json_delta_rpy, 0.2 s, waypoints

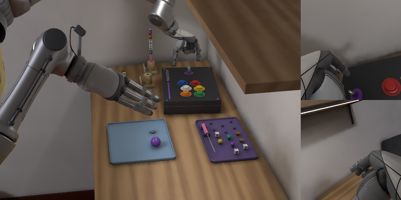R 534 -350 1123, 60 45 -66, 61 -79 2, 104, tips 9 -10 133, 25 112 135, 7 113 135, -11 113 131. L 769 368 887, 0 -1 -100, -92 -39 0, 61, tips 10 2 134, 17 -103 135, 7 -47 80, -11 -44 71. Base. Camera 488 -1433 1680, 6 88 -47, 100 -9 -2

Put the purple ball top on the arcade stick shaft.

{"right": {"position": {"x": -0.2, "y": -0.4, "z": 0.0}, "rotation": {"roll": 0.1, "pitch": 0.0, "yaw": 0.0}}, "left": {"position": {"x": -15.1, "y": -37.6, "z": -0.5}, "rotation": {"roll": 0.1, "pitch": 0.1, "yaw": -3.2}, "grip": 0.45, "thumb": {"thumb_x": 2.0, "thumb_y": -10.4, "thumb_z": 0.0}, "index": {"index_x": 0.0, "index_y": 10.9, "index_z": 0.0}, "middle": {"middle_x": 0.0, "middle_y": -0.1, "middle_z": -0.7}, "ring": {"ring_x": 0.0, "ring_y": 0.5, "ring_z": -0.5}}, "base": {"forward": -0.1, "left": 0.0, "turn_left": 0.0}}
